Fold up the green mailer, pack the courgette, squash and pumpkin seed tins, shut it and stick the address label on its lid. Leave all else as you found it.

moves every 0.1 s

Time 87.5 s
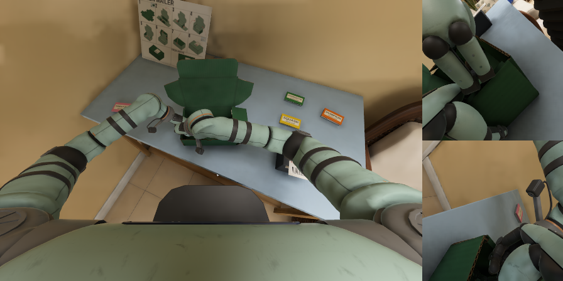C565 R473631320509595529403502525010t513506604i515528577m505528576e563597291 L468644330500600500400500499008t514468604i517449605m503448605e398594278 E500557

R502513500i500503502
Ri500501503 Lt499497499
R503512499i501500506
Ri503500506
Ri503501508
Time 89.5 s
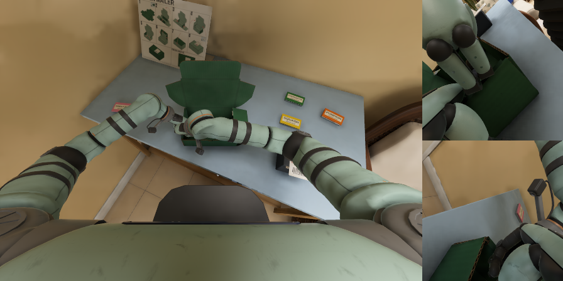C565 R473632320510595529403502525007t513506604i518522575m505527574e563597291 L469644330500600500400500499048t513487604i517425605m503427605e399594277 E500557

Ri500510509m500502503 Li500504500m500498500
Ri499510505m500502503 Li500508501m500506501
Ri498510503 Li500507501m500508501
Ri498510503m500500501
Ri499508505m500498498 Lm500505500
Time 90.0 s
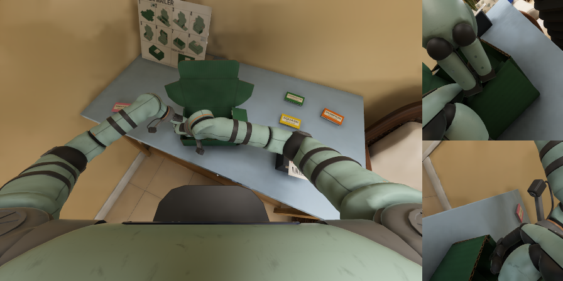C565 R473632320509595529403502525010t513506604i516528573m505529577e563597291 L469644330500600500400500499048t513490604i518431605m503429605e398594278 E500557

Ri500506509 L499497500
Ri500503509 L498491500m500503500
Ri500501507m500500499 L497483501m500501500
Ri501500506 L497472501500501500500m500499500
R503507500501500500500i503501507 L497463500
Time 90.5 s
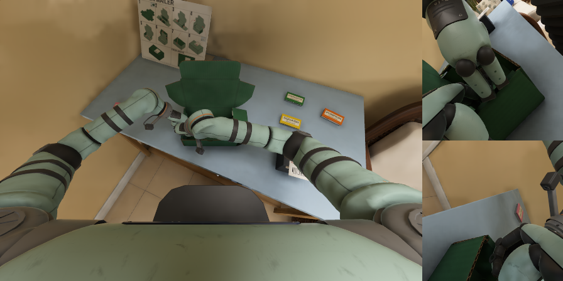C565 R473632320509595529403502525008t513506604i514525573m505528575e563597291 L468638330500600500400500499046t513490604i518431605m503433605e396590279 E500557

R505495500503500507500i503503509 L497457500
R509483501505501510500i502505508 L496459500499498498500t499500500
R517474500503500507500i501502501 L492470499498492494500
R527475498501501503500i499499495 L488481497498487491500
R533479498499505500500 L484487497498485489500
